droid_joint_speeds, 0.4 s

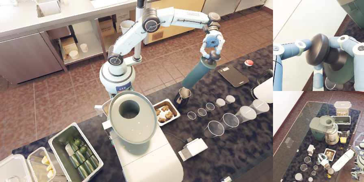R joints -64 32 63 93 -98 85, 469 378 496, 81 -56 -14, -25 -12 -96, 34, tips 0 -22 144, 24 13 146, -23 13 145. Torso joints 290. Camera 790 -197 967, -52 23 -83, 42 91 -1

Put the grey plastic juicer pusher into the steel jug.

[-0.04, 0.23, 0.02, 0.03, -0.02, 0.20, 0.86, 0.000, 0.000, 0.000, 0.000, 0.000, 0.000, 0.000, 0.000, 0.000, 0.000]
